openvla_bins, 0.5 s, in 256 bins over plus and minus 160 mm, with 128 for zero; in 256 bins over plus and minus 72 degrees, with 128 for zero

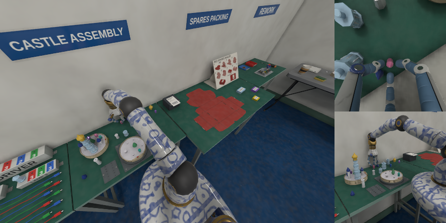R -374 68 889, -1 68 73, -81 -43 39, 29, tips 0 -23 146, 19 11 147, -20 12 147. Base. Camera 739, 0 -68 -73

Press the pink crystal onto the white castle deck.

128 136 136 128 128 128 53 128 128 128 128 128 128 128 128 128 128 128 128
